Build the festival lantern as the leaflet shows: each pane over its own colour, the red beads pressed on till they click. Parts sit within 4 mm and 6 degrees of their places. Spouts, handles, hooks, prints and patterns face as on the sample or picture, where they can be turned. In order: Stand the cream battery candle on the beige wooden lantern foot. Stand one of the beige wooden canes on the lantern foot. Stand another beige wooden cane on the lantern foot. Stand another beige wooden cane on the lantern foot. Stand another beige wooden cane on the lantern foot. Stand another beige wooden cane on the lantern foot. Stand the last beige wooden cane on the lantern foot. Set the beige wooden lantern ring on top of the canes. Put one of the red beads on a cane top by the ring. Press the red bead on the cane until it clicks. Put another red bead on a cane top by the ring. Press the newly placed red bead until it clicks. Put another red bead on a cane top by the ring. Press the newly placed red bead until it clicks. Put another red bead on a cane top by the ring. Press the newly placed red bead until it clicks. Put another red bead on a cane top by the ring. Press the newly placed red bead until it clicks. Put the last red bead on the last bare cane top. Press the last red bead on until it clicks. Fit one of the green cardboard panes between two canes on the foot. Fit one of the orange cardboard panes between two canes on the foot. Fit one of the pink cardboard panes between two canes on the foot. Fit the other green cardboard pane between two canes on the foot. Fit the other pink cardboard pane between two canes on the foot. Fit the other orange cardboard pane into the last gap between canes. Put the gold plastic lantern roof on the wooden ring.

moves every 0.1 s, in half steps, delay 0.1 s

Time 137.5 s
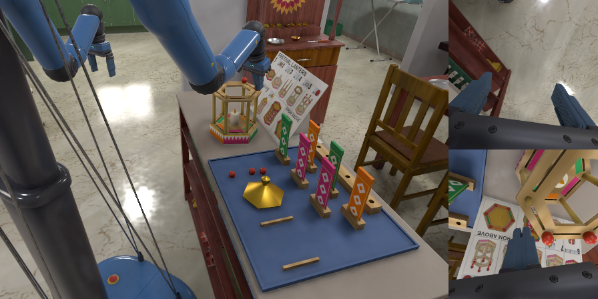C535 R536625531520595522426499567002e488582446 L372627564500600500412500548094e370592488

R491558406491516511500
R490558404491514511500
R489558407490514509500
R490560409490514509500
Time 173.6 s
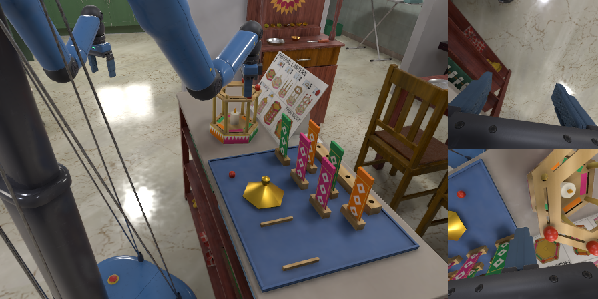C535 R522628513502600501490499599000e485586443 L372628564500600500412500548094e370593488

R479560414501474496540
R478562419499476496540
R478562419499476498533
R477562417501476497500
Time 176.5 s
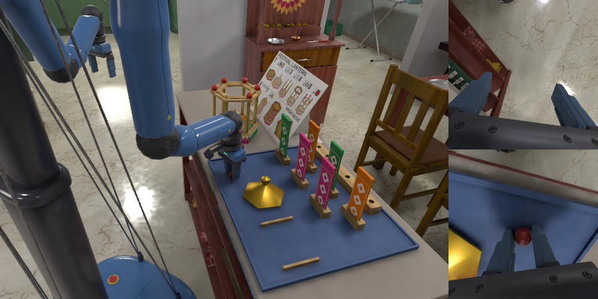C535 R511683465508599507434500575023e462600399 L372628564500600500412500548094e370593488

hold
hold
R500500500500500500495
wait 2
R500486500
R499472503
R498450513
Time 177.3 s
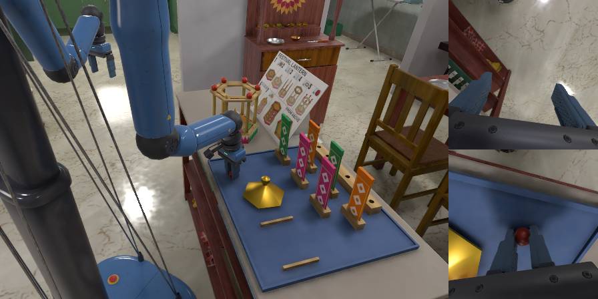C535 R511681465508599507434500575022e462600399 L372628564500600500412500548094e370593488

R497432528
R494426548
R495428563
R493428570
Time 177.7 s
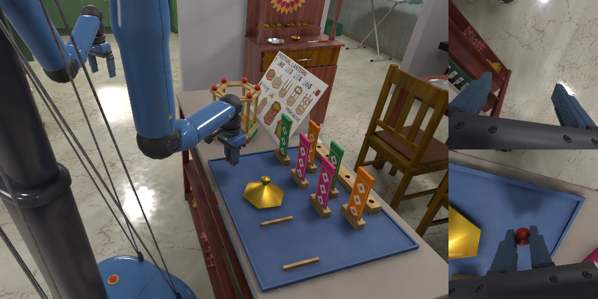C535 R510668472508599507434500575022e463600400 L372628564500600500412500548094e370593488

R494428571
R494430571
R494432571
R491432570
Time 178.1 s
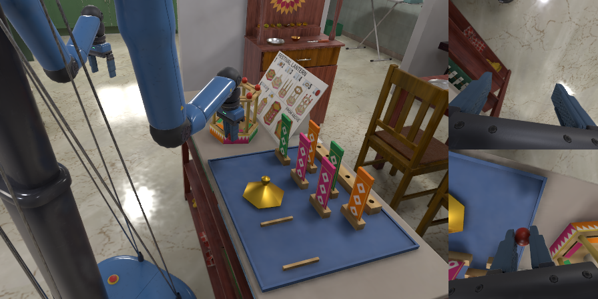C535 R509652487508599507434500575022e469599412 L372628564500600500412500548094e370593488

R492432572
R492434574
R491438576
R492440578
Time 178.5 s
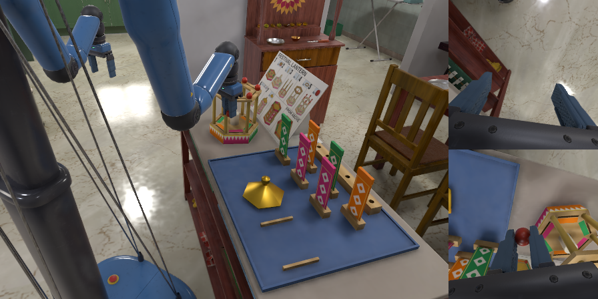C535 R507637503508599507434500575022e473596427 L372628564500600500412500548094e370593488

R492444580
R492460574
R494478561
R497500537
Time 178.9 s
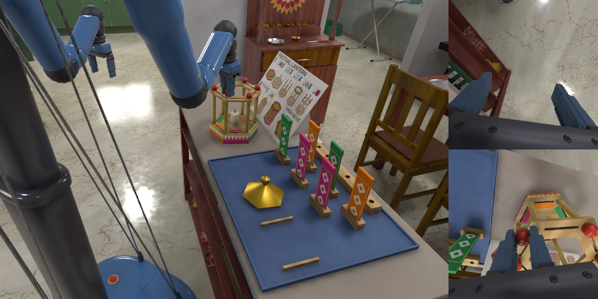C535 R505626520508599506434500575022e477588443 L372628564500600500412500548094e370593488

R498516513
R500516500
hold
R499500498
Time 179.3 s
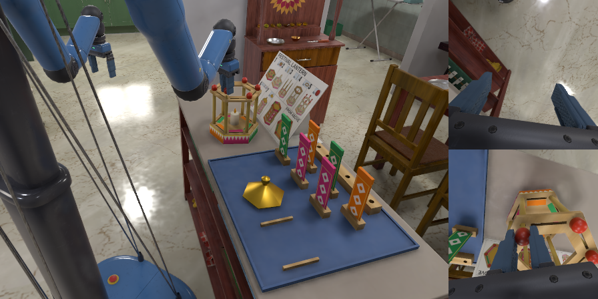C535 R505628526508599507434500575022e477586447 L372628564500600500412500548094e370593488

hold
hold
hold
R501504502
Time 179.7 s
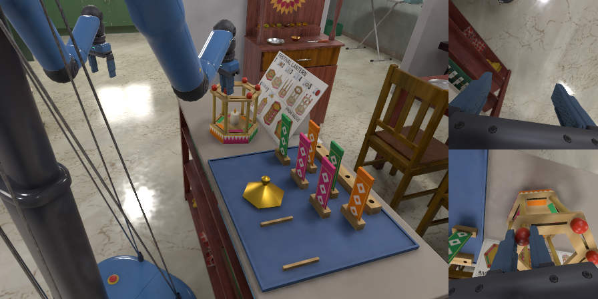C535 R504628525508599507434500575022e477586446 L372628564500600500412500548094e370593488

R501508502
R500510500
R500514500
R500518500
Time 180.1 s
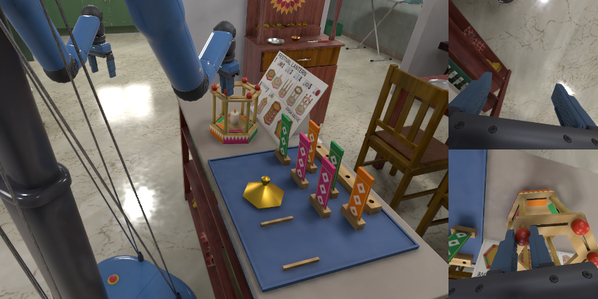C535 R505629526508599507434500575022e477586447 L372628564500600500412500548094e370593488

R500518500500500500510
R500510500
hold
hold
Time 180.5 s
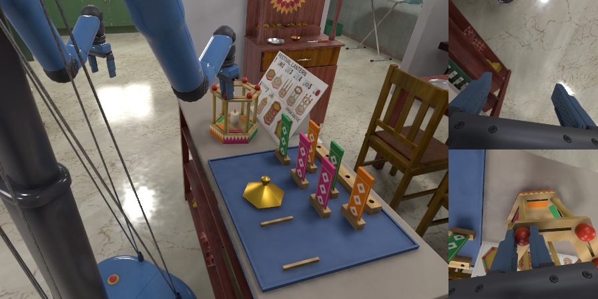C535 R505633526508599507434500575022e477586446 L372628564500600500412500548094e370593488

hold
hold
R500498500
R503488503
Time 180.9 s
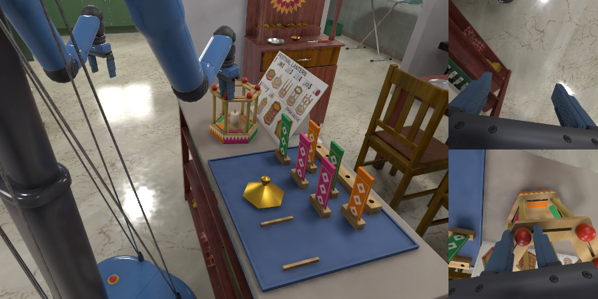C535 R505633526508599507434500575032e477586446 L372628564500600500412500548094e370593488

R508476506
R509470508
R508474506
R505484503
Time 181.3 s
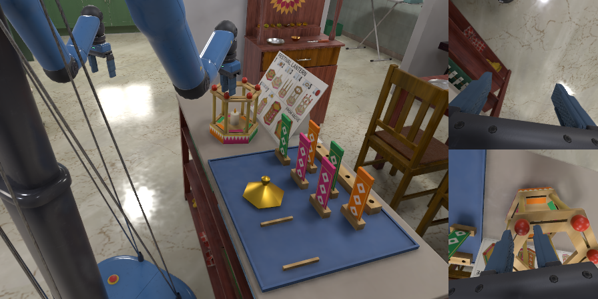C535 R506628527508599507434500575032e478585448 L372628564500600500412500548094e370593488

R503494501
R500498500
R500500500500500500468
hold
hold
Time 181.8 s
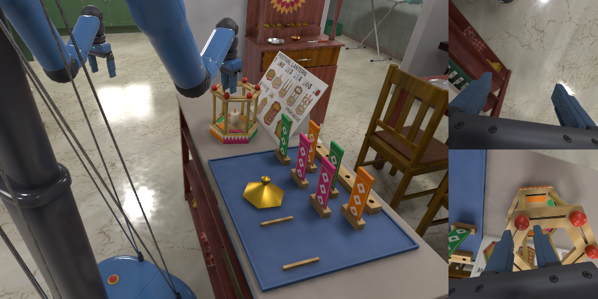C535 R506627527508599507434500575032e478584449 L372628564500600500412500548094e370593488

hold
hold
R499498498
hold
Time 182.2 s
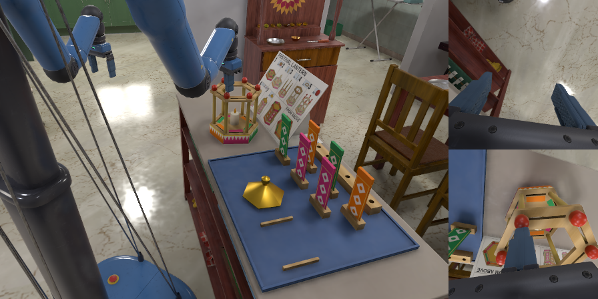C535 R507627527508599507434500575000e478584449 L372628564500600500412500548094e370593488

R500504500
R500510500
R499514498
R499522496
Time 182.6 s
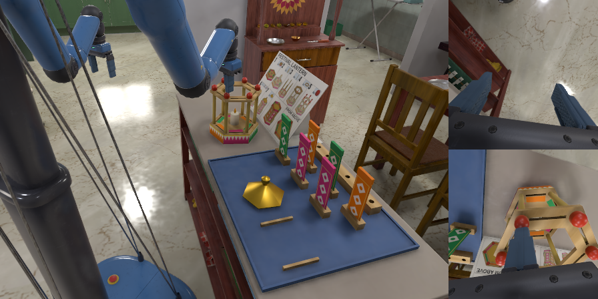C535 R507627528508599507434500575000e478584449 L372628564500600500412500548094e370593488

R499530496
R501534496
hold
hold
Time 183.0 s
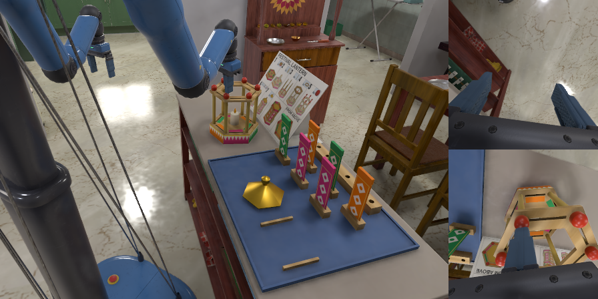C535 R506628527508599508434499575000e478584448 L372628563500600500412500548094e370593488

hold
R501520497
R501506496
R505484496497496499500
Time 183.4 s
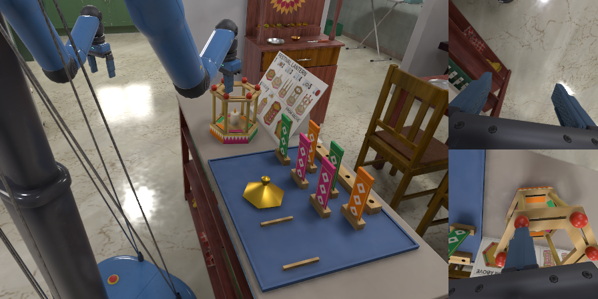C535 R506628527508599507434500575000e478584449 L372628564500600500412500548094e370593488

R511464494499490498500
R524452488502480499500
R536452480504470499500
R545456475503466497500
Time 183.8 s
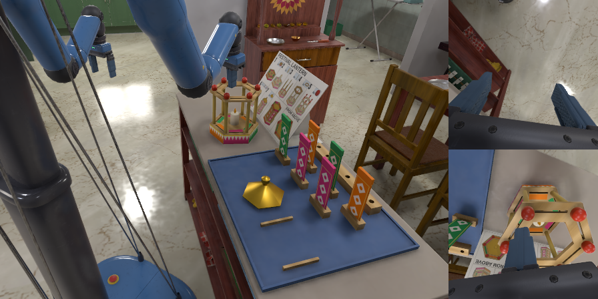C535 R510620526507599508426500567000e480584448 L372628564500600500412500548094e370593488

R552460471501464497540
R562468465502464499540
R573478460502464499540
R581486451502464499540
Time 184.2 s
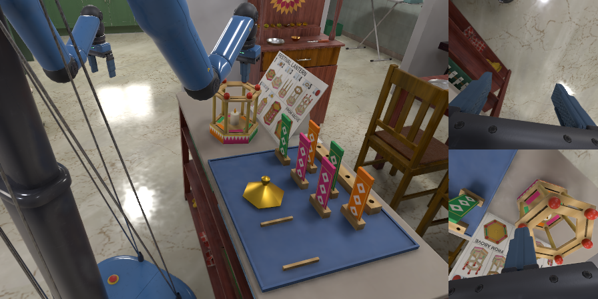C535 R523612518506599512411500545000e485585446 L372628564500600500412500548094e370593488

R583492446502464499536
R580502447502462499500
R573510451501462497500
R566520456501464497500
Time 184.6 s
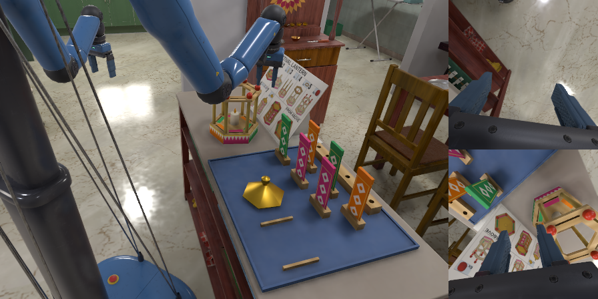C535 R540612507502599515402499518042e493585441 L372628564500600500412500548094e370593488

R560532458502464499500
R554540459502462499500
R553544462502464499500
R548546466502466499500
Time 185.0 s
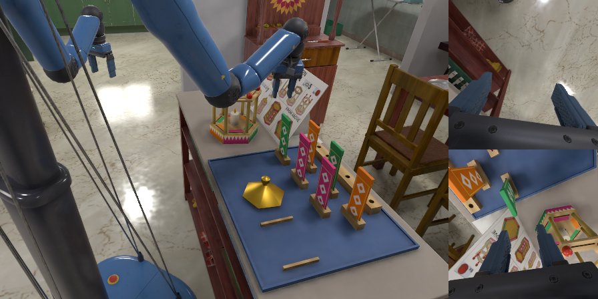C535 R553619498498599517401500489042e499585436 L372628564500600500412500548094e370593488

R541544470500470500500
R524538482500482500500
R511530494501492497500
R502516499
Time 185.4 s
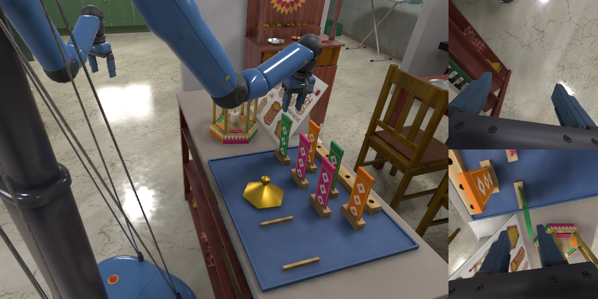C535 R561628493495598517404499472042e503584433 L373628564500600500412500548094e370593488

hold
R498500501500500500500
hold
hold
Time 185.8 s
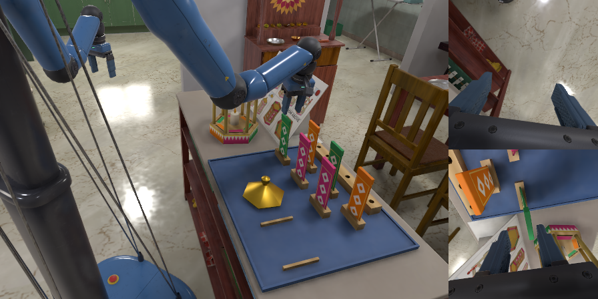C535 R561630493495598517404500471042e503584433 L372628564500600500412500548094e370593488

R500508500
R499518503
R497530505
R496538506
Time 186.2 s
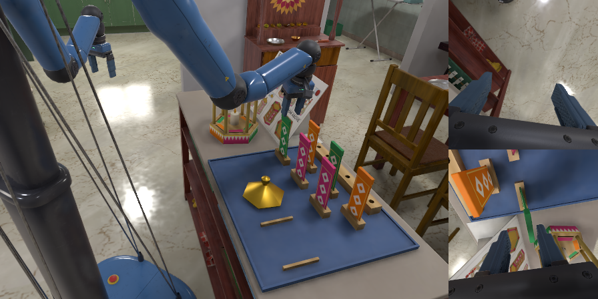C535 R561633493495598517404500471042e503584433 L372628564500600500412500548094e370593488

R497534505
R499524503
R501510502
R500502500
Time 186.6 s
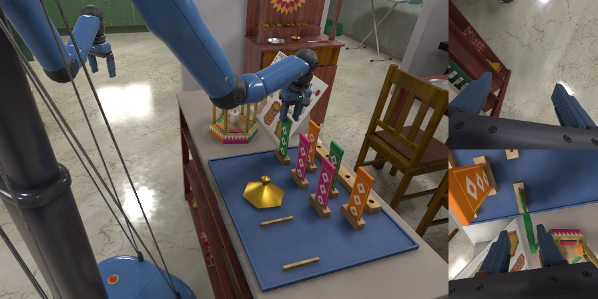C535 R560639494495598517404500471042e502584433 L372628564500600500412500548094e370593488

hold
R499500498500500500465
hold
R500498500
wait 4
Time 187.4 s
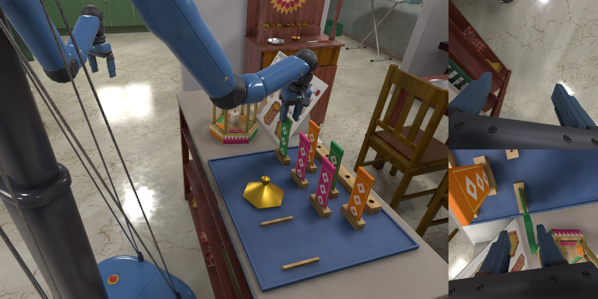C535 R560639494495598517404500471042e502584433 L372628564500600500412500548094e370593488

hold
hold
hold
hold
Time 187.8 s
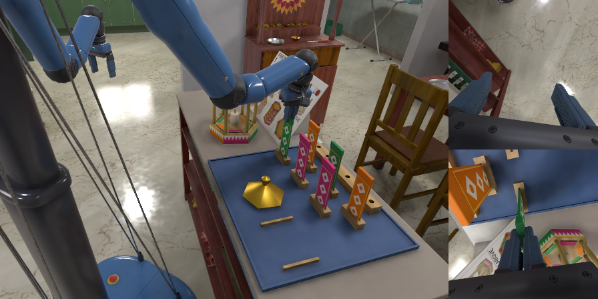C535 R560639494495598517404500471009e502584433 L372628564500600500412500548094e370593488

hold
R500484500
R498464501
R497436503
R493414511503502501500
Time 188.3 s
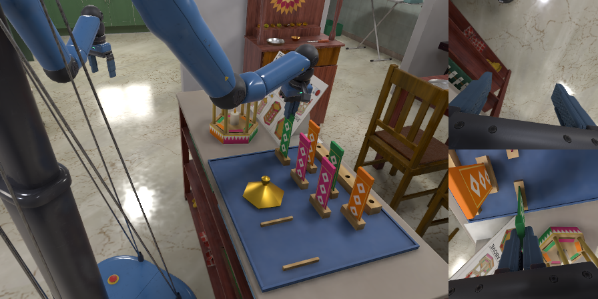C535 R560634495495598517404500471009e502584433 L373628564500600500412500548094e370593488

R482404529509506501500
R470406545514510504500
R465408555516512505500
R465408560518512503500
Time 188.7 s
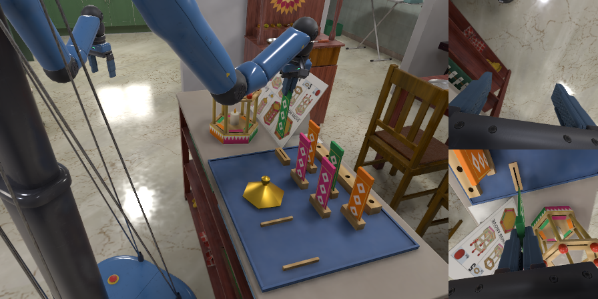C535 R556613502495597525403501476009e503583436 L372628564500600500412500548094e370593488

R463410560520512502500
R462410558518514505500
R459414562516514505500
R456422565516516503500
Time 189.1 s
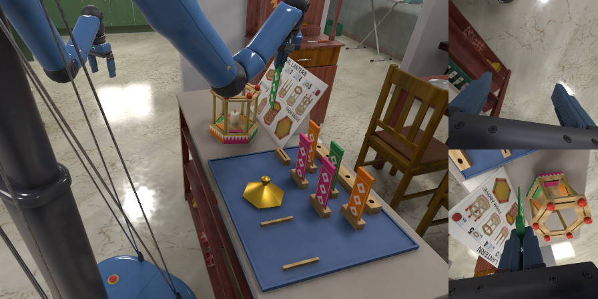C535 R547593515496592538401501487009e503580441 L372628564500600500412500548094e370593488

R446436568511520503500
R437448573509524501500
R430468575504528501500
R426486576499530503500
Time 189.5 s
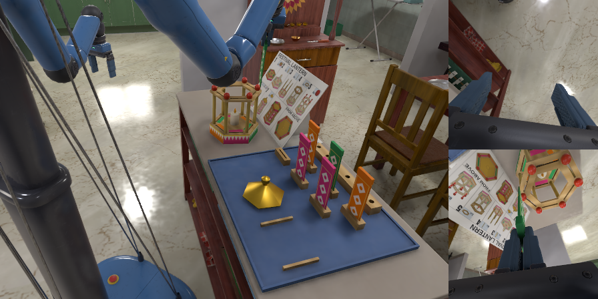C535 R535580531502589546400500503009e499576450 L373628564500600500412500548094e370593488

R423502573495530504500
R422512569492532502500
R423518567492532501500
R423516562490530501500
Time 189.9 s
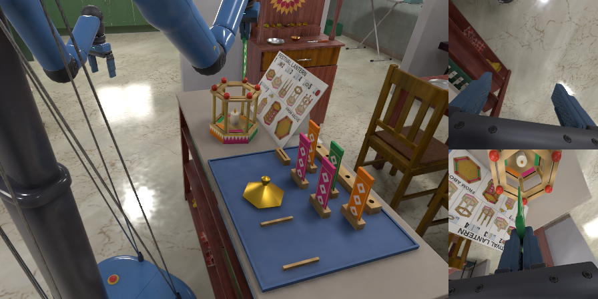C535 R518581547510591540404499527009e488572460 L372628564500600500412500548094e370593488

R426504545485524505500
R432490524480516509500
R445488505478508509500
R456492495478502511500
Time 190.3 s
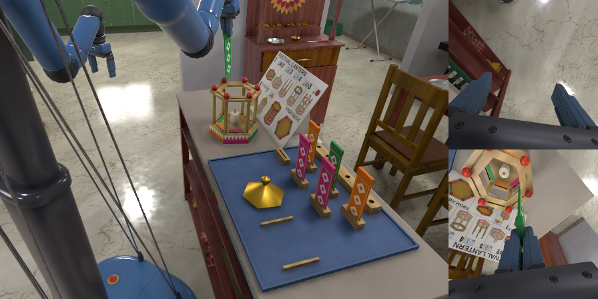C535 R502581555512596525409500542009e480564471 L372628564500600500412500548094e370593488

R472508492484500509500
R488522495493500504500
R495520497
R497506499500500500500
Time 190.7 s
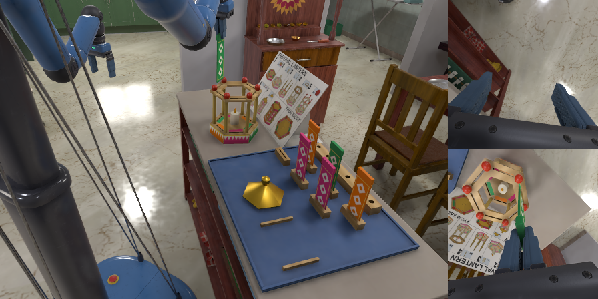C535 R497584554508598516410500543009e478559474 L372628564500600500412500548094e370593488

R500500500
hold
hold
R499510498
R497522499
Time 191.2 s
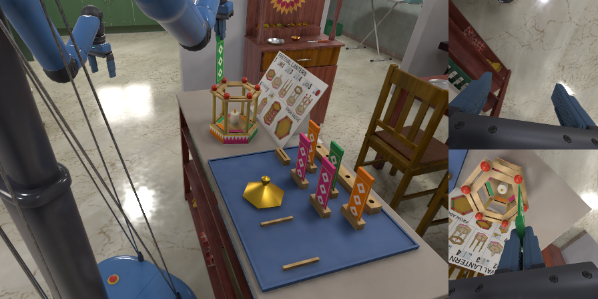C535 R497584555508598516410500543009e478560474 L372628564500600500412500548094e370593488

R498526501
R500520500
R500518500
R500524500
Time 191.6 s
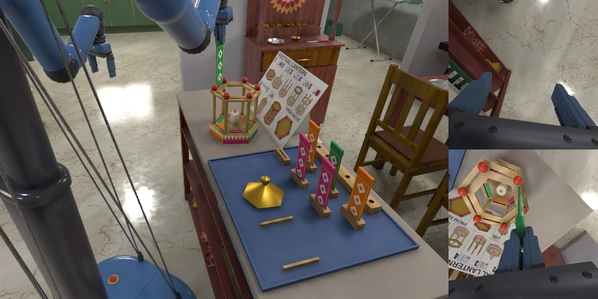C535 R496589555508598516410500543009e477562473 L372628564500600500412500548094e370593488

R499544498
R499564498
R500576500
R502584499
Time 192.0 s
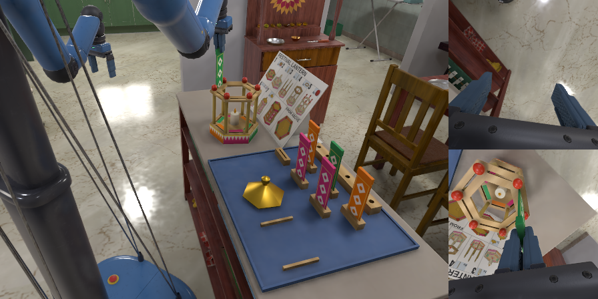C535 R496599555508598516410500543009e477565470 L372628564500600500412500548094e370593488

R502586499
R499584498
R499582498500500500500
R500578500
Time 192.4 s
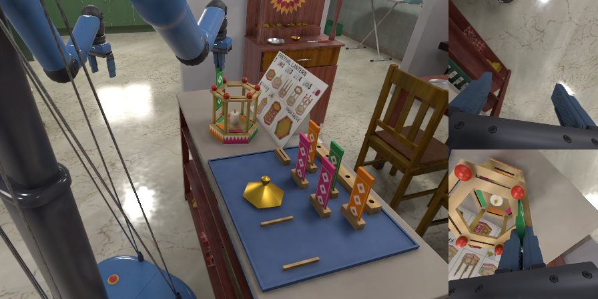C535 R497618554508598516410500543009e476569467 L372628564500600500412500548094e370593488

R500562500
R500540500
R500518500
hold
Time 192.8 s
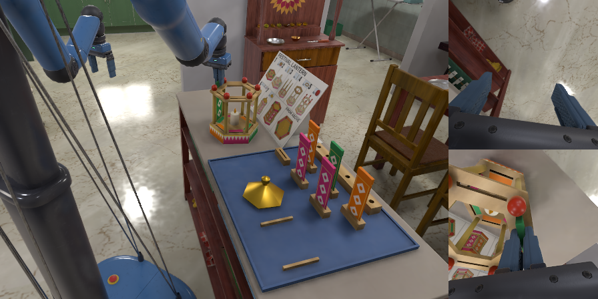C535 R497632555508599515410500543009e476569467 L372628564500600500412500548094e370593488

hold
hold
hold
R499500498500500500523
hold
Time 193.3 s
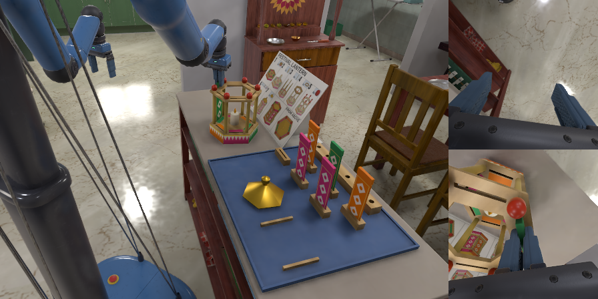C535 R497632555508598516410500543009e476569467 L372628564500600500412500548094e370593488

hold
hold
hold
R500498500
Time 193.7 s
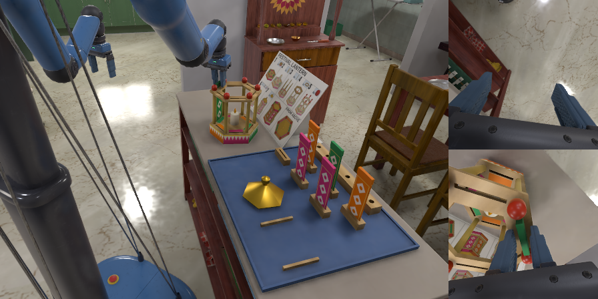C535 R496632554508598516410500543031e476569467 L372628564500600500412500548094e370593488

hold
hold
R499492498
R499478496
R503464489500502500500
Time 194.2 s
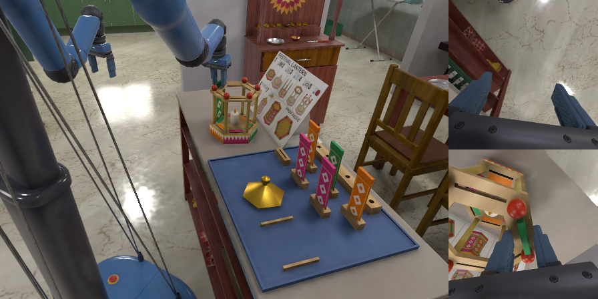C535 R496632554508598516410500543032e476569467 L372628564500600500412500548094e370593488

R512452477502506499500
R531454460503512497500
R555468442505518496500
R570480431507522496500
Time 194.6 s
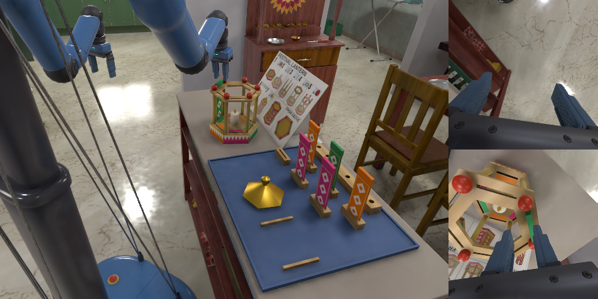C535 R500623549509598517412500547032e477574462 L372628564500600500412500548094e370593488

R577486427509522495500
R579488424508522493540
R579492424506524494540
R579494426504524494540
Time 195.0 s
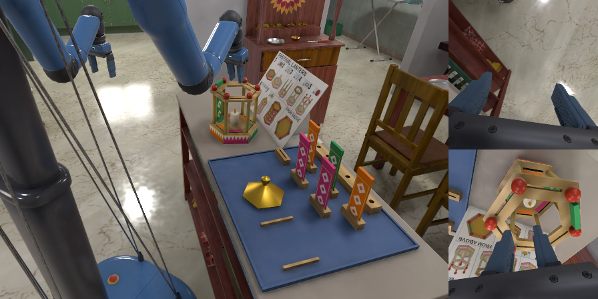C535 R516619534516596521421500561032e480584449 L373628564500600500412500548094e370593488

R579498426504522494540
R579500426504522494534
R579500426504522492500
R579500426504522492500
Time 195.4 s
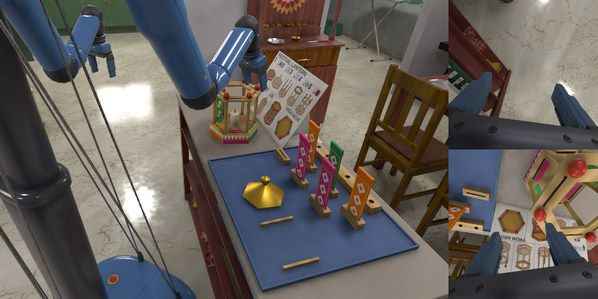C535 R533618517524595522433500574075e484589438 L372628564500600500412500548094e370593488

R581502426506520494500
R582506427506522492500
R582510429504524492500
R584514433503524491500
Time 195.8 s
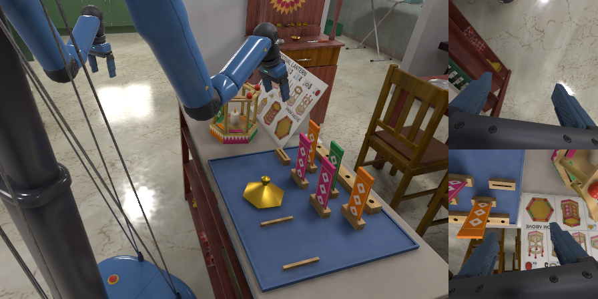C535 R551619501532592521446500584080e486592429 L372628564500600500412500548094e370593488

R584520435503526491500
R581524438503526491500
R576526444503522491500
R560524459504516492500
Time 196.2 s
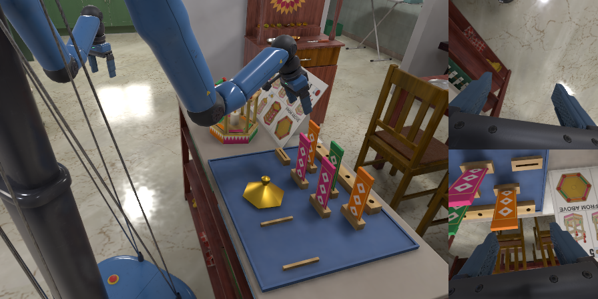C535 R570623487541590516463500593080e489593424 L372628564500600500412500548094e370593488

R538524481501510496500
R520518496
R506508500
hold
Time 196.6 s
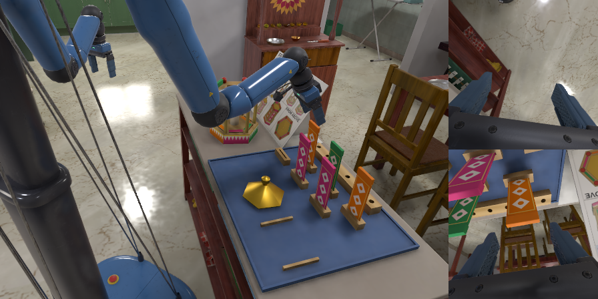C535 R579628481546588514471500596080e492592423 L373628564500600500412500548094e370593488

hold
hold
hold
R505512503
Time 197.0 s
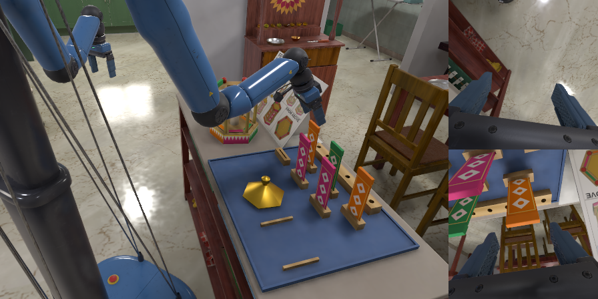C535 R579628481546588514471500596080e492592423 L372628564500600500412500548094e370593488

R512524505
R516528505
R516526505
R509516501
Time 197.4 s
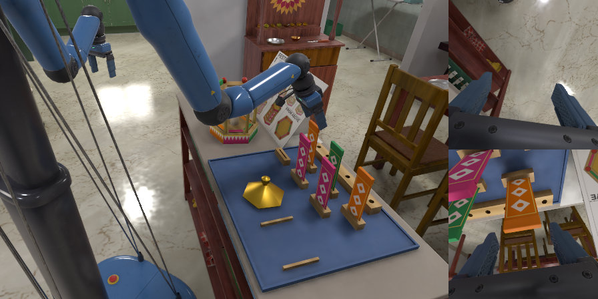C535 R582634482546588514471500596080e493591424 L372628564500600500412500548094e370593488

R502506499
hold
R497498499502500499474
hold
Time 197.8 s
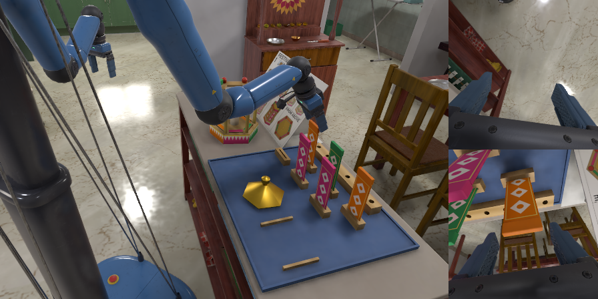C535 R583635482546588514471500596080e494591425 L372628564500600500412500548094e370593488

R500500500
hold
hold
hold
